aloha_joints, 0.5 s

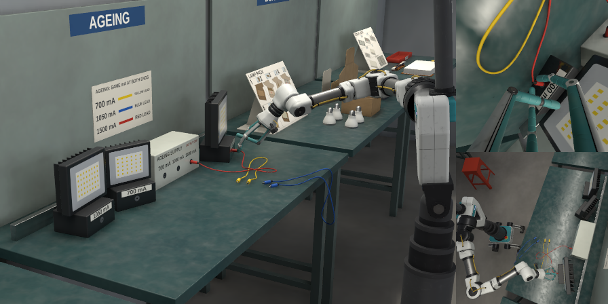R joints 84 73 -90 106 57 -49 43, 719 -436 32, 60 2 -80, 80 3 60, 46, tips 0 53 154, 16 9 200, -15 9 199. Torso joints 257. Base. Camera 248 2017 811, 20 -93 -30, -98 -21 1
[1.459, 1.272, -1.563, 1.857, 1.000, -0.862, 0.755, 0.26, 0.000, 0.053, 0.154, 0.016, 0.009, 0.200, -0.015, 0.009, 0.199, 0.257, 0.000, 0.000, 0.000]

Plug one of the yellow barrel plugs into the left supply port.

[1.568, 1.376, -1.598, 1.997, 1.057, -0.920, 0.738, 0.26, 0.000, 0.053, 0.155, 0.016, 0.008, 0.200, -0.016, 0.009, 0.199, 0.255, 0.000, 0.000, 0.000]
